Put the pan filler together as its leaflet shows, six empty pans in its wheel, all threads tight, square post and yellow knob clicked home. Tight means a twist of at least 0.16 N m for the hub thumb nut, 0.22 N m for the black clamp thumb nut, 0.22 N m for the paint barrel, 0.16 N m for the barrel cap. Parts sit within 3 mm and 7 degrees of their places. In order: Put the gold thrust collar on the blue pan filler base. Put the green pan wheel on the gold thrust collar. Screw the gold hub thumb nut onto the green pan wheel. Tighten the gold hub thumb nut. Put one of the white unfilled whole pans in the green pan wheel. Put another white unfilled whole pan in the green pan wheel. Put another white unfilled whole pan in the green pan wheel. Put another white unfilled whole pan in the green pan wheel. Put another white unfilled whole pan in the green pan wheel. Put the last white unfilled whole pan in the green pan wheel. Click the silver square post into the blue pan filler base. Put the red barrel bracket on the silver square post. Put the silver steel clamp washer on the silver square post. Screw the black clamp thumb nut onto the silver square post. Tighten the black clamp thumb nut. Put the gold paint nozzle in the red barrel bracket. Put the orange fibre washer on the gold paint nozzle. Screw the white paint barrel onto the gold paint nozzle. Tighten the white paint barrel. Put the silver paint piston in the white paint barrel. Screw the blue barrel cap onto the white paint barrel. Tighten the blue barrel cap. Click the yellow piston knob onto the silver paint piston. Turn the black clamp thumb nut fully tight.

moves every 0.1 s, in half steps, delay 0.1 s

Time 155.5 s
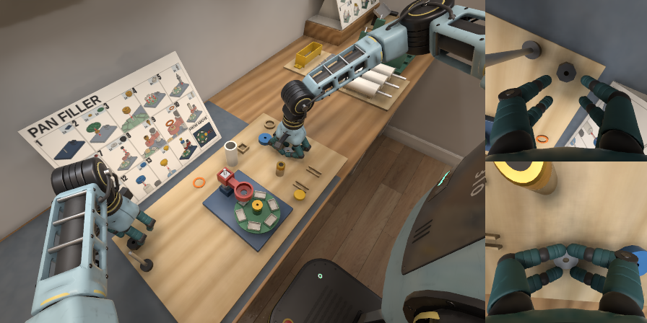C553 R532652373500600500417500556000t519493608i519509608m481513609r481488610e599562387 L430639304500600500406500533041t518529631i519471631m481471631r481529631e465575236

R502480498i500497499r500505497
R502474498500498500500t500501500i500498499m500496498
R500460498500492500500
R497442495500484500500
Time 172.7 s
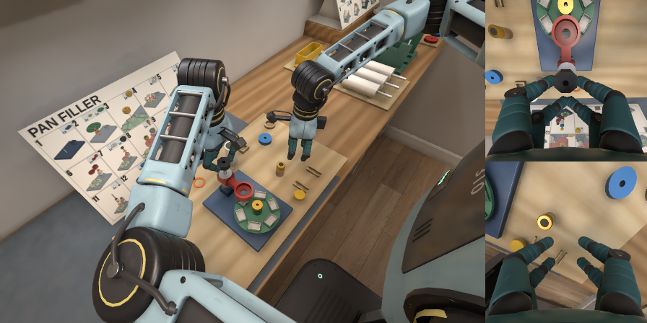C553 R535631359500600500515500599035t519474631i519525631m481525631r481474631e601551387 L482616339501600500432501427025t518520630i519479631m481497630r481507630e473574264

L501510496
L500512498
L500514498
L500518498
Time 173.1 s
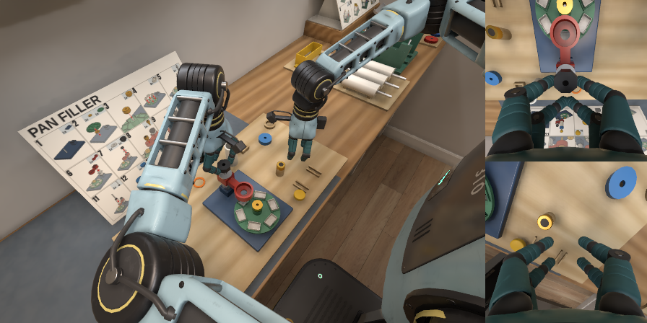C553 R535631359500600500515500599035t519474631i519525631m481525631r481474631e601551387 L482617338502600500432501427025t518520630i519479631m481497630r481507630e473575263

L501516496
L501512496
hold
hold
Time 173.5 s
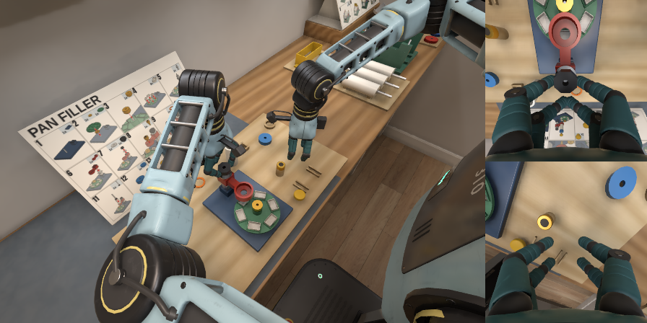C553 R535631359500600500515500599035t519474631i519525631m481525631r481474631e601551388 L482620338502600500432501427025t518520630i519479631m481497630r481507630e473576263

L501500496
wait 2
L506500501500546500500
L511500506500594500500
L517500508500628500500
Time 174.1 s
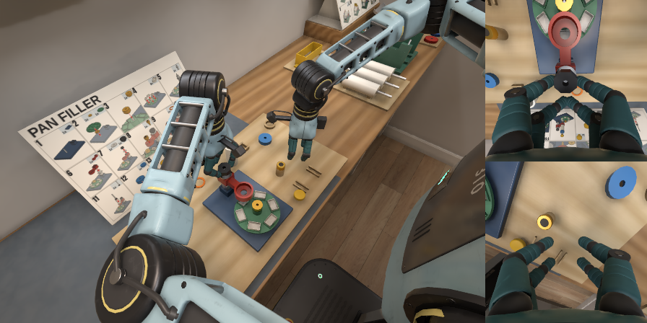C553 R535631359500600500515500599035t519474631i519525631m481525631r481474631e601551388 L482621338502600500431502428025t518520630i519479631m481497630r481507630e473576263

L520500504500636500500
L520500500500638500500
L521500496500638500500
L520500492500638500500
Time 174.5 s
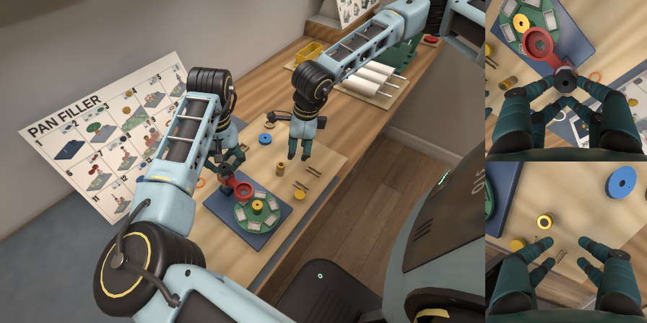C553 R535631359500600500515500599035t519474631i519525631m481525631r481474631e601551387 L485621340501600499400501502025t518520630i519479631m481497630r481507630e474573265

L519500490500638498500
L515500485500638498500
L512500484500638498500
L508500481500638500500
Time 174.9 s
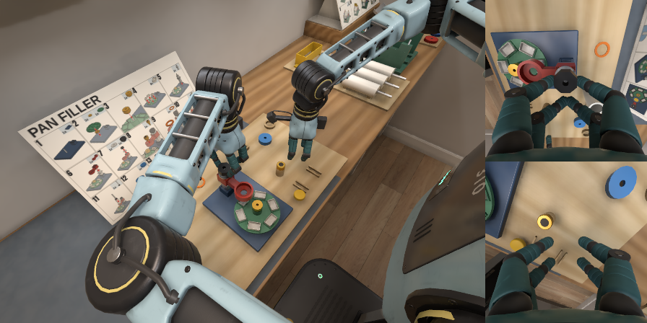C553 R535631359500600500515500599035t519474631i519525631m481525631r481474631e601551387 L489621339500600498435502576025t518520630i519479631m481497630r481507630e473570265

L505500478500638500500
L500500480500638500500
L496500479500638498500
L492500480500638498500
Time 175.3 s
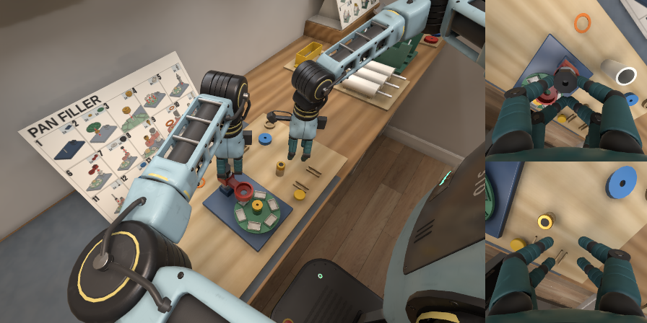C553 R535631359500600500515500599035t519474631i519525631m481525631r481474631e601551387 L490621335499600498512502599025t518520630i519479631m481497630r481507630e471568262

L490500481500640498500
L487500485500640500500
L484500488500638500500
L483500492500638500500
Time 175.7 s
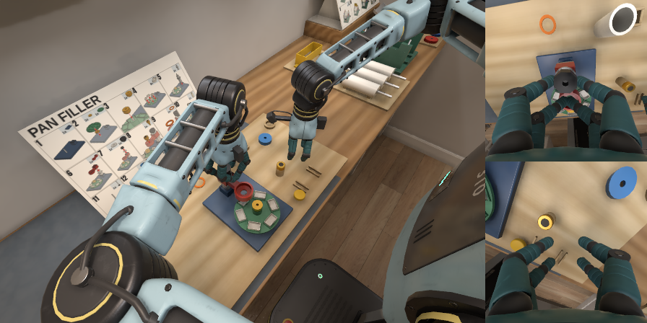C553 R535631359500600500515500599035t519474631i519525631m481525631r481474631e601551387 L488621332498600500582501557025t518520630i519479631m481497630r481507630e468566259

L480500496498638500500
L482500500498638500500
L483500505500638500500
L484500509500638498500
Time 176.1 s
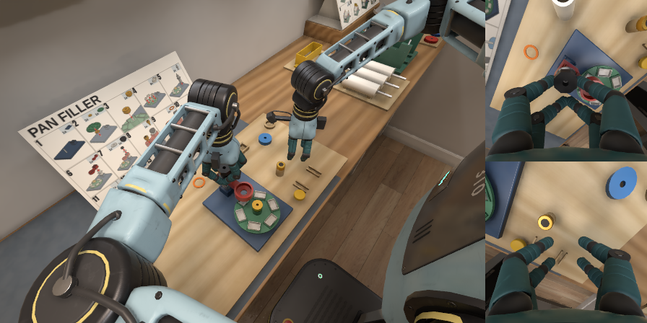C553 R535631359500600500515500599035t519474631i519525631m481525631r481474631e601551388 L485621331498600501597502477025t518520630i519479631m481497630r481507630e467564257

L485500511500638498500
L489500514500638500500
L493500515500632500500
L498500512500594500500
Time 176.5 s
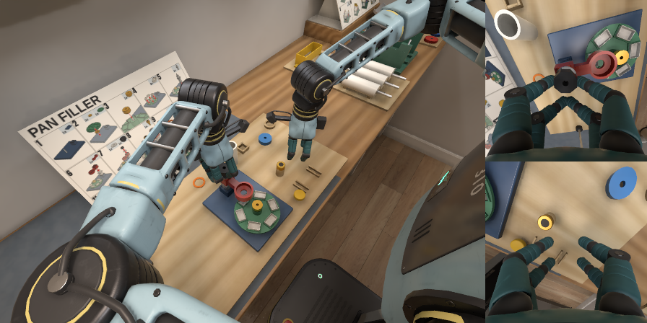C553 R535631359500600500515500599035t519474631i519525631m481525631r481474631e601551388 L482621333500600502549502413025t518520630i519479631m481497630r481507630e467562257

hold
hold
hold
hold
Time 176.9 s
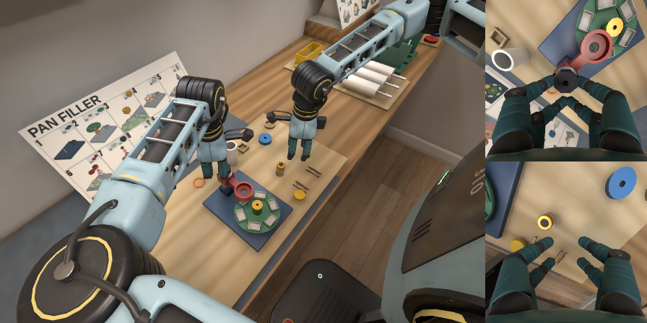C553 R535631359500600500515500599035t519474631i519525631m481525631r481474631e601551388 L481621335501600502510502400025t518520630i519479631m481497630r481507630e468561258

Lt500485495i499527488m500523485r500476486
Lt500495499i500510497m500509496r500491496
L503498496t500501500i500499500m500499500r500501500
L503498496500492500500t500503500i500497500m500497500r500503500
L502496492498452502500t500505500i500496500m500495500r500505500
L503496486496408501500t500513500i500489500m500478500r500518500
L508496483498376502500t500509500i500491500m500478500r500518500
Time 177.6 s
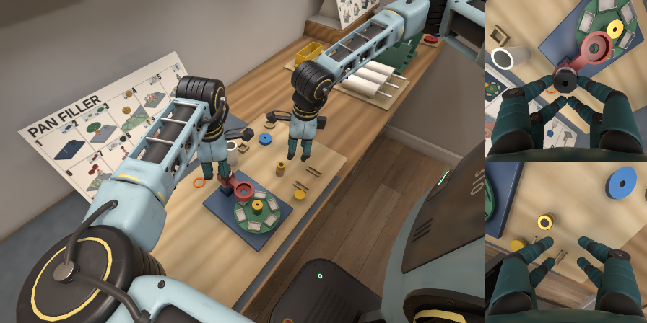C553 R535631359500600500515500599035t519474631i519525631m481525631r481474631e601551387 L481621334501600501518501402032t518523630i519475631m481493631r481510630e468561258

L512498482500364500500t500502501i500497500m500483500r500514500
L516498483500362500500i500502500r500507500
L519498486500360500500
L522498492500360500500m500498500
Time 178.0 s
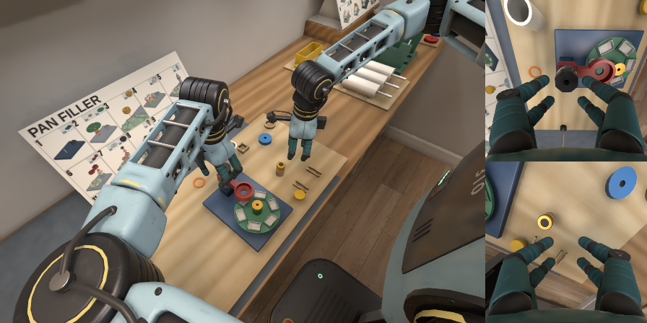C553 R535631359500600500515500599035t519474631i519525631m481525631r481474631e601551387 L482620332500600500575500434046t518531631i519468631m481473631r481527631e467562257

L523498497500360500500
L524500501500360500500i500501500
L523500505500360500500
L521500508500362502500
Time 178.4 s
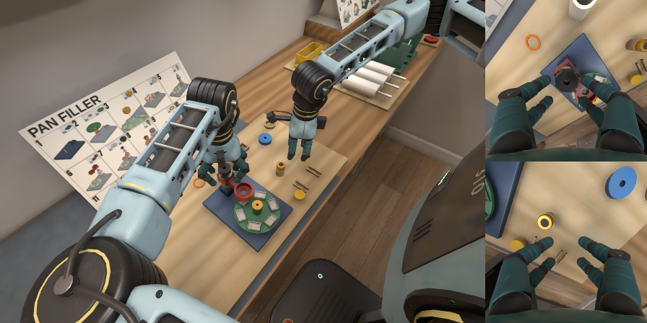C553 R535631359500600500515500599035t519474631i519525631m481525631r481474631e601551387 L486620331500600500597500523042t518529631i519470631m481471631r481528631e467564257

L518498512500362502500
L515498515502360502500
L510500519502360500500e513520517
L500500518502360500500
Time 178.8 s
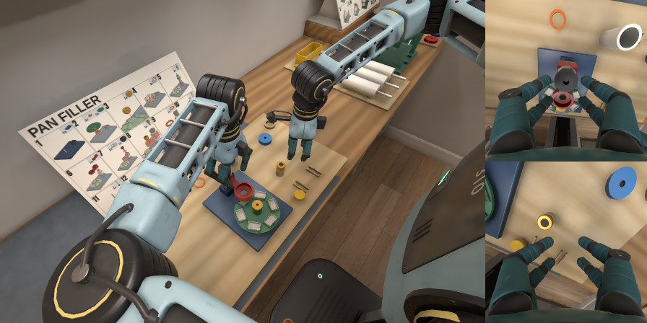C553 R535631359500600500515500599035t519474631i519525631m481525631r481474631e601551387 L489620333500600499557500582042t518529631i519471631m481471631r481528631e469566260

L492500517500362500500
L485500511500360500500
L484498507500360500500
L484498501502360502500
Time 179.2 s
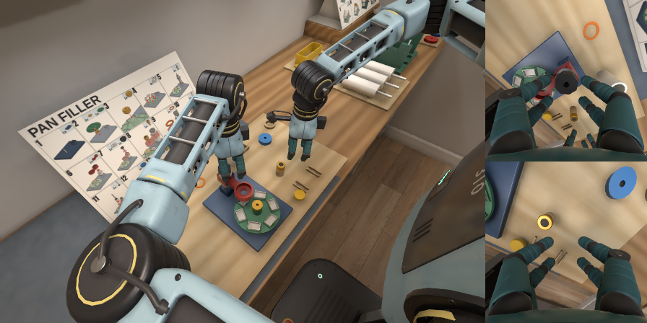C553 R535631359500600500515500599035t519474631i519525631m481525631r481474631e601551388 L489620337500600500466500594042t518529631i519471631m481471631r481528631e471569262

L485500495500362502500t500495500i500505500m500505500r500496500
L490500490500362502500
L492500488500362500500t500495500i500505500m500505500r500496500
L496498491502360500500t500497499i500504499m500504499r500496499
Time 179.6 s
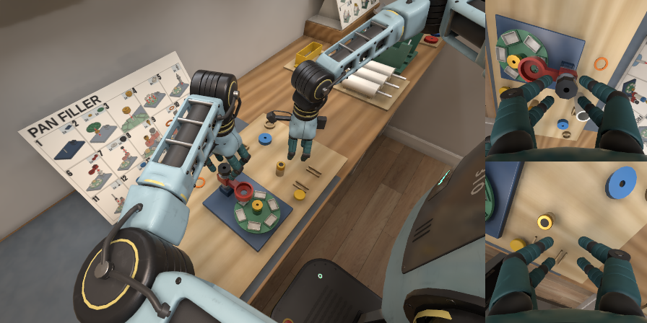C553 R535631359500600500515500599035t519474631i519525631m481525631r481474631e601551387 L486620337500600500411500546037t518526631i519473631m481473631r481527631e471571262

L499498494500360500500t500492498i500512497m500512497r500488497
L501498496500360500500t500497499i500504499m500504499r500497499
L502500498500368500500t500494499i500508498m500508498r500492498
L500500498500408500500t500498501i500501502m500501502r500499502
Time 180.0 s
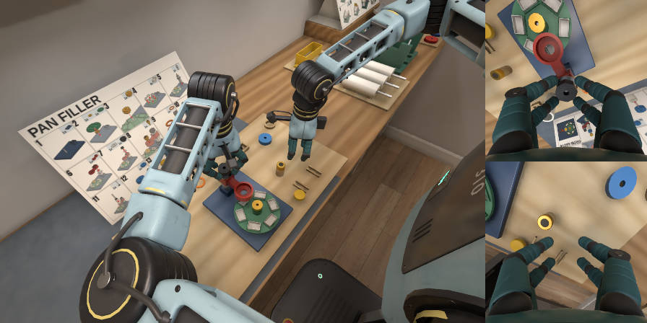C553 R535631359500600500515500599035t519474631i519525631m481525631r481474631e601551388 L485620336500600500411500454021t518519630i519482629m481482629r481518629e472574261

L500502498500452500500
Lt500498501i500501502m500501502r500499502
Lt500497501i500504501m500503501r500497501
Lt500496500i500505500m500505500r500496500
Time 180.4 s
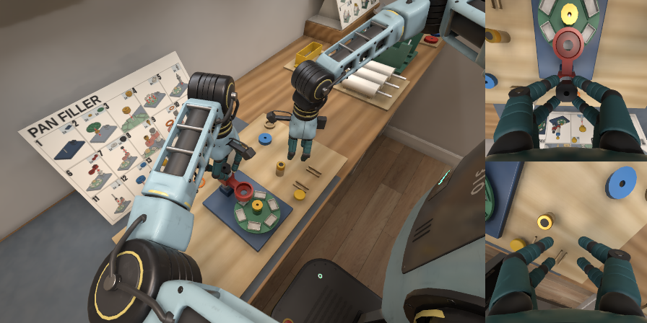C553 R535631359500600500515500599035t519474631i519525631m481525631r481474631e601551387 L485620336500600500437500423017t518516631i519483631m481484631r481517631e472576261

Lt501500500i500505500m500505500r500495500
Li500501500m500506500r500495500
Lt500498499i500503499m500503499r500498499
Lt500491497i500513495m500512495r500489495
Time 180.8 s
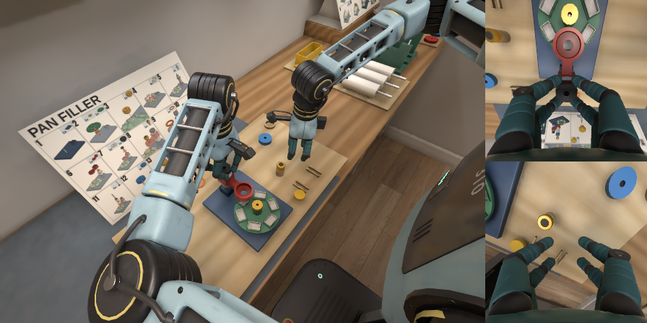C553 R535631359500600500515500599035t519474631i519525631m481525631r481474631e601551387 L485620336500600500437500423013t519516631i519486632m481488632r481513632e472576261

L501500496500508500500t500486495i500520491m500518491r500482491
L501500496500548500500t500488495
L500500498500594500500i500518491r500483492
L502500498500626500500i500519491r500483492
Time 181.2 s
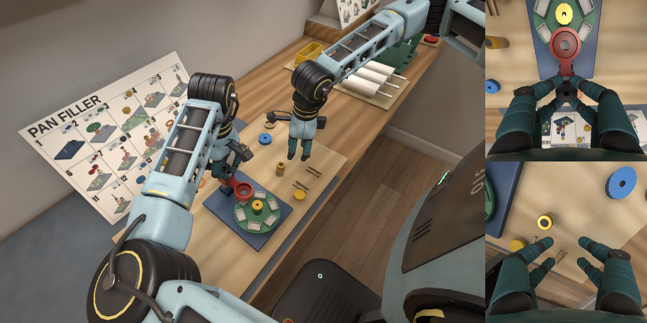C553 R535631359500600500515500599035t519474631i519525631m481525631r481474631e601551387 L485621336500600500426500433007t519512630i519488631m481490631r481512630e472575261

L501500496500638500500t499488495i500521489m500519490r500480490
L500500498500640500500t499487494i500523487m500521488r500478488
L500500498500642500500t499486493i500525486m500523487r500477487
L500500498500642500500r500477488
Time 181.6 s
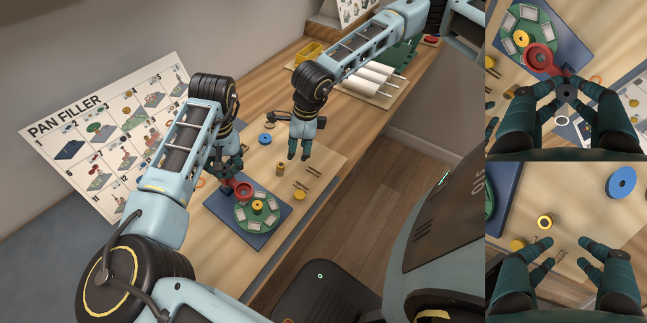C553 R535631359500600500515500599035t519474631i519525631m481525631r481474631e601551387 L485621336500600500400500509007t519512630i519489631m481491630r481511630e471572261

L500500498500642500500
L500500498500640500500i500524487
L500500498500640500500
L500500498500642500500
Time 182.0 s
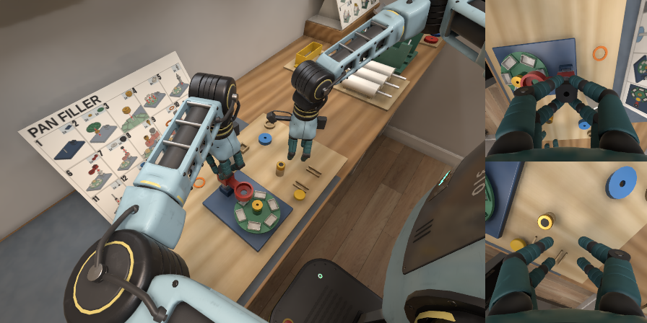C553 R535631359500600500515500599035t519474631i519525631m481525631r481474631e601551387 L486621336500600500433500575006t519511630i519489631m481491630r481511630e470569261

L500500498500642498500
L500500498500642498500
L500500500500642498500
L500500500500642500500
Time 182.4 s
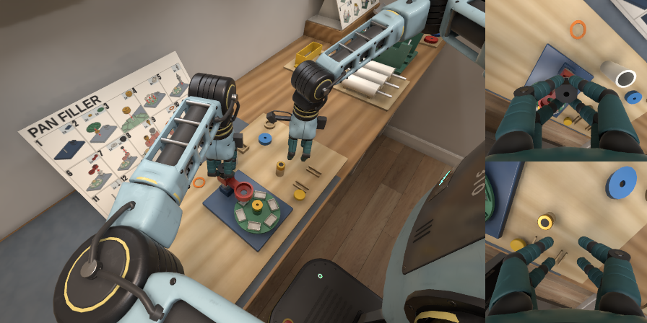C553 R535631359500600500515500599035t519474631i519525631m481525631r481474631e601551387 L485621335500600500513500599006t519511630i519489631m481491630r481511630e470567261

L500500500500642500500
L500500500500640500500
L500500500500640498500
L500500500500642498500i500525486m500522488
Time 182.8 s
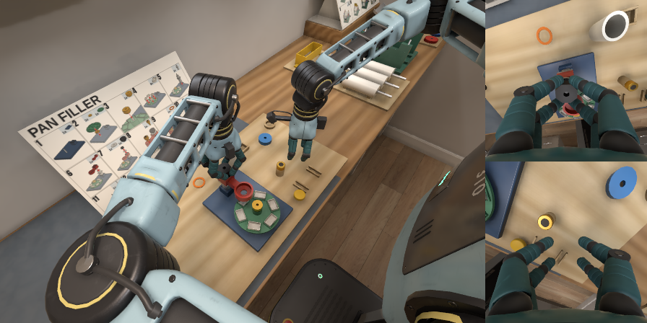C553 R535631359500600500515500599035t519474631i519525631m481525631r481474631e601551387 L485621335499600499589501546006t519511629i519489631m481491630r481511630e469565261

L500500500500642498500
L502500498500642500500
L502500498500642500500
L502500498500642500500
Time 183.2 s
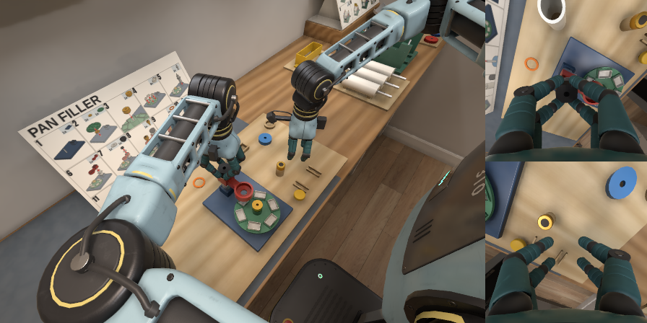C553 R535631359500600500515500599035t519474631i519525631m481525631r481474631e601551387 L485621335499600500593501463006t519511630i519489631m481491630r481511630e469563261

L502500498498642498500
L502500498498640500500
L502500498498634500500
L502500498500594500500
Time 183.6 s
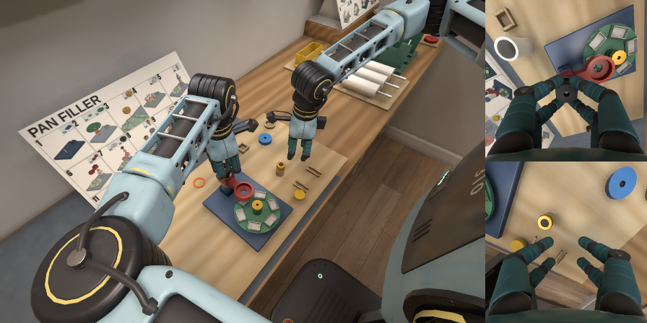C553 R535631359500600500515500599035t519474631i519525631m481525631r481474631e601551388 L485621336500600500534500406006t519511630i519489631m481491630r481511630e469562261

hold
L500500498500516500500
hold
hold
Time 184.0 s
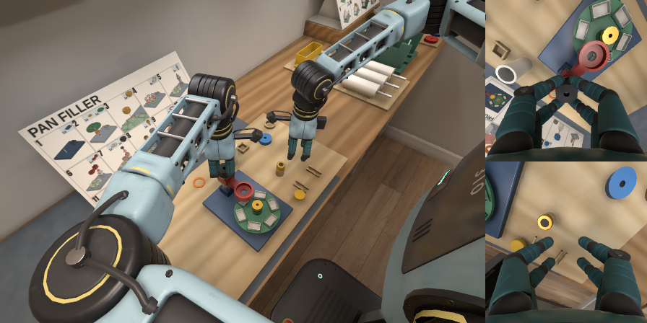C553 R535631359500600500515500599035t519474631i519525631m481525631r481474631e601551388 L485621336500600500503500400006t519512630i519489631m481491630r481511630e469561261

hold
L502498498t500490496i500519491m500517492r500483492
Lt500496499i500507498m500506498r500494498
Lt500501500i500499500m500499500r500501500
L501498496500492500500t500503500i500497500m500497500r500503500
L501498496500452500500t500504500i500495500m500495500r500504500
L501496496500408500500t499510501i500489500m500488500r500510500
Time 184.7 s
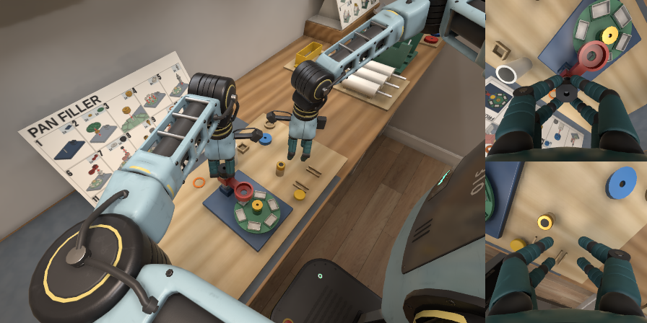C553 R535631359500600500515500599035t519474631i519525631m481525631r481474631e601551387 L485621336500600500504500400011t519514630i519487631m481488631r481513631e469561261

L502496498500376500500t499510500i500488499m500487499r500510500
L500496498500364500500t499505501i500493500m500491500r500506501
L500498498500362500500t500501500i500498500m500497500r500502500
L500500498502360502500
